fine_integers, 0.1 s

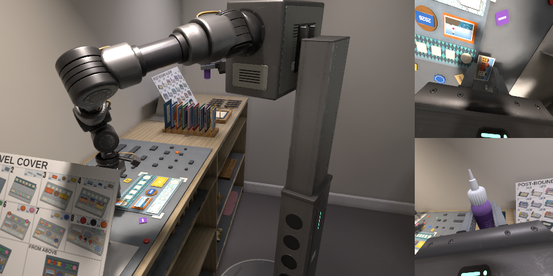R 554 -278 1215, 81 57 -14, 57 -82 1, 32. L 339 492 926, 0 0 -100, -37 93 0, 33. Base. Camera -383 982 1467, 54 -75 -38, -81 -59 0
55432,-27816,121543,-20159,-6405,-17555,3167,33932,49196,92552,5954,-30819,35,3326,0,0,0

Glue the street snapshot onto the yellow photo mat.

55519,-27881,121489,-20160,-6397,-17543,0,34316,45036,92937,942,-31382,20,2947,-6,0,-3
